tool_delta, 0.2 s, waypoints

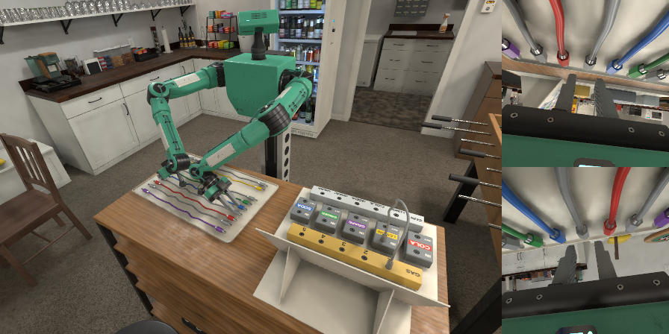R -479 731 1016, -66 61 45, -56 0 -83, 27. L -107 727 764, 65 62 -44, 56 0 83, 27. Base. Camera 775, -3 57 82, 100 5 0

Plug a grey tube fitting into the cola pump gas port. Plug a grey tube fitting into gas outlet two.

R513500511500500499500 L513500511 B500500500
